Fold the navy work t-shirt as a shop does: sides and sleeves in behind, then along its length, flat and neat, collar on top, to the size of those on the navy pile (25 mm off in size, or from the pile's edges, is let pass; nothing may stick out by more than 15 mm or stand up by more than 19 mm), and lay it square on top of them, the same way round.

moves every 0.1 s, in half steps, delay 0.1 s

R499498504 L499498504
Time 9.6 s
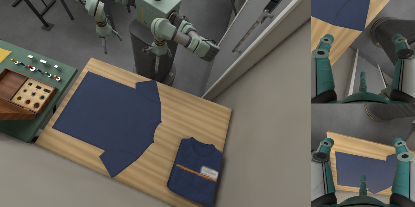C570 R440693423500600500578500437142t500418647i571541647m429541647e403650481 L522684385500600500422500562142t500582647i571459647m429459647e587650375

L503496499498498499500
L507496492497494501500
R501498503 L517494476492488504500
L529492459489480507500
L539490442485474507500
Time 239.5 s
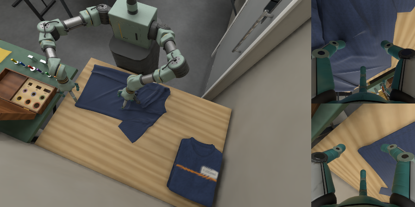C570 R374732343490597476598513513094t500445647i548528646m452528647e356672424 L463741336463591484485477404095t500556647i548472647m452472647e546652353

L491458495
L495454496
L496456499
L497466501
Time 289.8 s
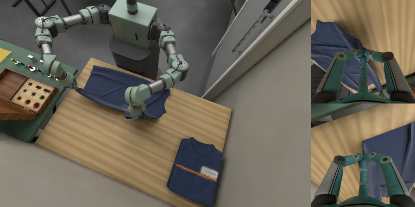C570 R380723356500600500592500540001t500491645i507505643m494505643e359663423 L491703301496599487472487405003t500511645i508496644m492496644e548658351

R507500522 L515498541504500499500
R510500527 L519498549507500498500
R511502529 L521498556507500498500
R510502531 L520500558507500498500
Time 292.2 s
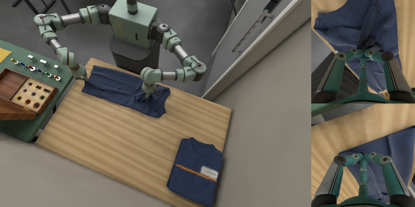C570 R389738379500600500592500540001t500491645i507505643m494505643e348671437 L508728347500600500472500404003t500511644i508496644m492496644e577675359

R505524517 L507550528
R505526517 L507550523
R504522512 L505544521
R503518510 L505538517
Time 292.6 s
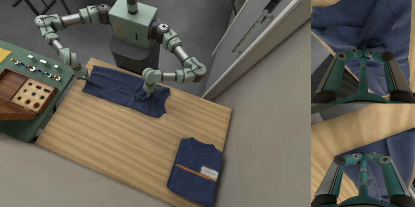C570 R389742382500600500592500540001t500491645i507505643m494505643e347674438 L509737351500600500472500404003t500511644i508496644m492496644e579680360

R502512507 L504526512
R502508507 L502518507
L501508504
hold
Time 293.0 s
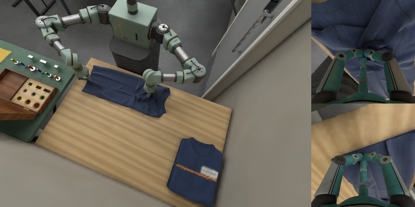C570 R390744383500600500592500540001t500491645i507505643m494505643e347675438 L510741352500600500472500404003t500511644i508496644m492496644e580682360

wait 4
R501500503 L501500503
R501502503 L501502504
R504508506 L501508509
R504510506 L500512511
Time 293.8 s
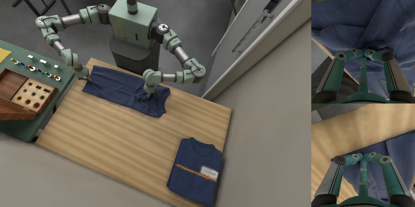C570 R390745383500600500592500540001t500491645i507505643m494505643e347675438 L510741353500600500472500404003t500511644i508496644m492496644e580682360

R504510506 L500512511
R502508505 L500510506
L501504504
hold
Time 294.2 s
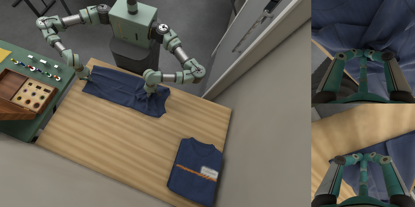C570 R390747383500600500592500540001t500491645i507505643m494505643e347677438 L510744354500600500472500404003t500511644i508496644m492496644e580684360

R501498503
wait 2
Rt500505497i494496496m506495496 Lt500495497i493504496m507504496
R499494502t500500499i500499500m500498500 L499496502t500500499i499500499m501500499
Rt500486502i512506503m487506503 L499494502t500513502i512493502m488493502
R499492502t500491502i508504503m490504503 L499492502t500508502i509495503m492494503
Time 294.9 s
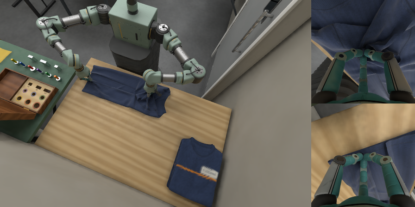C570 R390747383500600500592500540002t500490645i508505643m494505644e347676438 L510744354500600500472500404005t500512644i508495644m491496644e580683360

Rt500484502i515508503m483509503 Lt500515502i516491503m485490503
R502492501t500496500i505503501m494503501 L501492503t500505501i506496502m494496502
R502490501t500490500i510506500m490506500 L501490503t500511500i510494500m490494500
R502486501t500498500i503502500m497502500 L501486503t500503500i503498500m497499500
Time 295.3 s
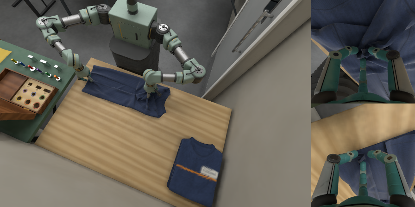C570 R390746383500600500592500540031t500476646i520512646m480512647e347676438 L510743354500600500472500404034t500525647i521488647m479487647e580683360

R501480503t500489500i510506500m490506500 L501478503t500510500i509495500m491495500
R501472503t500497500i504502500m496502500 L501470503t500503500i503498500m497498500
R501462503t500489500i510506500m490506500 L503460503t500510500i510494500m490494500
R502458501t500497500i503502500m497502500 L503454503t500502500i503498500m497498500
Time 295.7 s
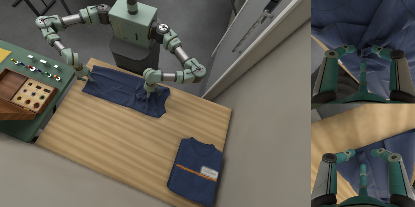C570 R391743383500600500592500540047t500468646i527516646m472516647e347674438 L510739354499600500472500404049t500533647i528484647m472484647e580681360

R502458501t500489500i510505500m491505500 L503454503t500510500i509495500m491495500
R502460501t500497500i503502500m497502500 L503458503t500503500i503499500m497499500
R501470503t500489500i510505500m491505500 L501468503t500511500i509495500m491495500
R502478501t500485500i514508500m486508500 L501476503t500516500i514492500m486492500
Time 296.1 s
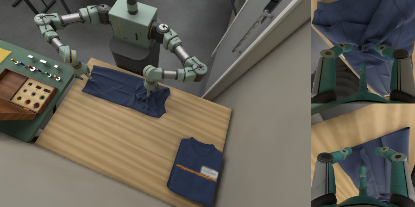C570 R391736383500600500592500540065t500459647i535520647m465520647e348670438 L511732354499600500472500404066t500541647i536480647m465480647e581677361

Lt500517500i515491500m485491500
Rt500491500
R501496503 Li505497499
Lt500501500
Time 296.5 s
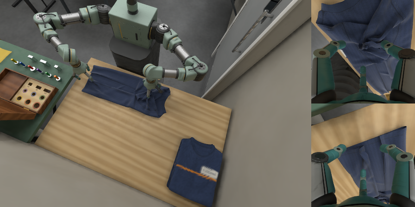C570 R391735383500600500592500540093t500445647i547527647m453527647e348670438 L511730354499600500472500404098t500558647i549472647m451472647e581677361

hold
hold
R500498500500498500500 L499498497500502500500
R503498499501496498500 L499498491502506501500t500499500i499500500
R505498498501490496500 L499498478506510502500t500495500i494503500m505503500
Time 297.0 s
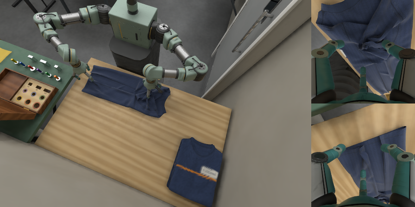C570 R391734383500600500591500541094t500445647i548528647m452528647e348670438 L510730354499600501471500404100t500558647i550471646m450471647e580677361

R508498496504484495500 L498498470509516505500t500496500i497502500m502502500
R510498495507480492500 L497498461512520508500i497502500m503502500
R512500496507476492500 L495498458514524509500t500494500i493504500m507504500
R512500496508476490500 L494500458516526510500t500498500i498501500m503501500
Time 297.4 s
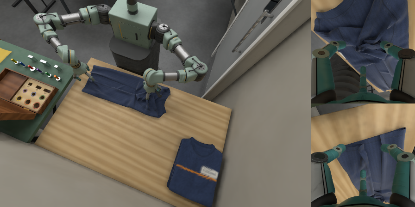C570 R393734382504600504587495550094t500445647i548528647m452528647e349670436 L510731348496600507461505408090t500553647i546474646m453473647e580677361

R511500500508474490500 L492500461516526510500i497502500m504502500
R509500499508474490500 L493502466516526510500t500499500i498501500m502501500
R508500501508474490500 L493502470514526509500t500495499i493504499m506504499
R508500501508474490500 L494504475514526507500t500499500i499501500m501501500
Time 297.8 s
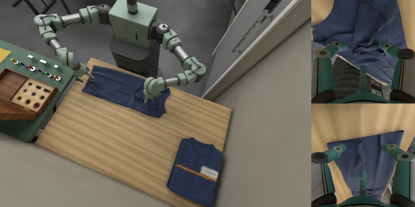C570 R394735382509599509578487562094t500445647i548528647m452528647e350670434 L508731342493598518447511416081t500550647i541476646m458476647e577677359

R509500503508474490500 L493504477514526507500t500495500i494503500m506504500
R509502505506474489500 L494506481514526509500i500500501m501500500
R506502506505474491500 L495508485516526510500i495503500m505503500
R506504506507476492500 L495512490514524509500t500497500i500500501m501500500
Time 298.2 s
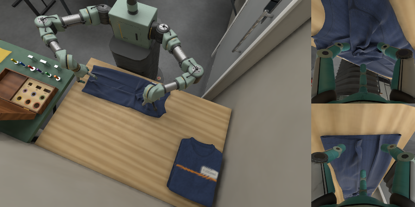C570 R396736382513598516565480573094t500445647i548528647m452528647e351670432 L507733338492595529432516428072t500545647i537479647m462478647e574678357

R506508508507478492500 L496518494513520506500t500497499i495503499m505503499
R506524508 L494538498507514505500t500499500i501499500m499499500
R504540512501492496500 L495554502
R504542512 L494554504
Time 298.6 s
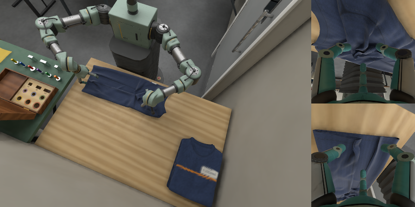C570 R397739383514597519558476578094t500445647i548528647m452528647e351672431 L507738337492594534427517434070t500544646i536479646m463479646e571680355

R503534510 L495542507
R502518507 L497522508
R502508507 L497508508
R502502507 L498500512
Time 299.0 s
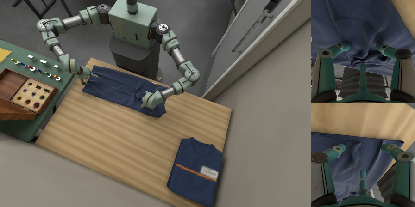C570 R397744384515597519558476578094t500445647i548528647m452528647e351675431 L506744338492594534427517434072t500544647i537478647m462478647e571684355

R503498510 L496498518
R504498512 L495498526
R505498515 L493498532
R507498517 L494498536
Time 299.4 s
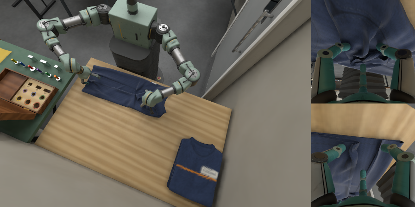C570 R398744386514597519558476578094t500445647i548528647m452528647e350675432 L505744342492594533427517434072t500544647i538478647m462478647e572684356

R506498519 L493496538
R506498519 L493496538
R506498519 L491498539
R506498519 L491498539
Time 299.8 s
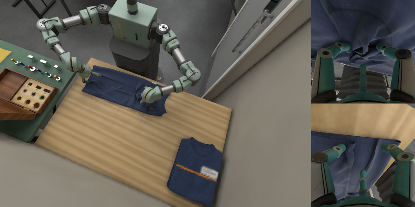C570 R399744389515597519558476578094t500445647i548528647m452528647e349676434 L504744348492594533427517434072t500544647i538478647m462478647e573685356

R508498520 L491498539
R508498520 L493498540
R506498519 L493498540
R506498519 L492498542
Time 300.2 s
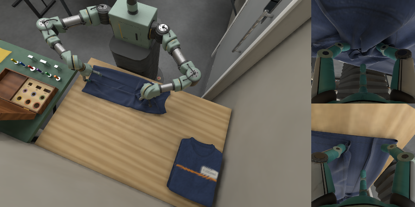C570 R400744392514597519558476578094t500445647i548528647m452528647e348676435 L502744355492594533427517434072t500544647i538478647m462478647e574686357

R507498517 L490498541
R508498520 L489498545
R506498519 L489498545
R506498519 L489498549
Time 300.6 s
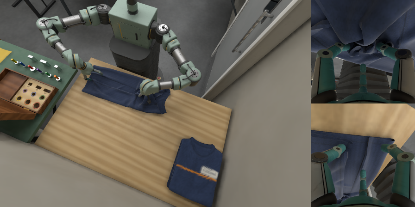C570 R401744394515597519558476578094t500445647i548528647m452528647e348676436 L501744361492594533427517434072t500544647i538478647m462478647e574687357

R508498520 L489498549
R508498520 L489498551
R508498520 L489498549
R506498519 L490498547
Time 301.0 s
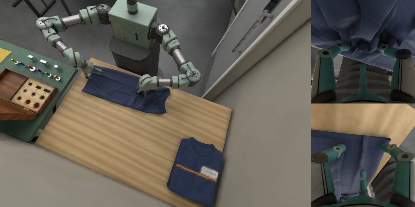C570 R402744397514597519558476578094t500445647i548528647m452528647e347677438 L499744369492594533427517434072t500544647i538478647m462478647e574688357

R507498517 L491500545
R507498517 L491500539
R506498513e500496500 L493498533
R505498510e500496500 L493496525
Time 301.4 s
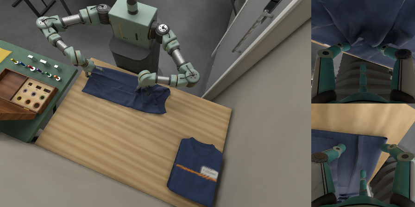C570 R403744400515597519558476578094t500445647i548528647m452528647e347677439 L497744376492594533427517434072t500544647i538478647m462478647e572690356

R504494508e503490497 L495494521
R504482508e503488499 L497484516
R502468505e502482501 L499472515
R503454503e502478501 L499458510
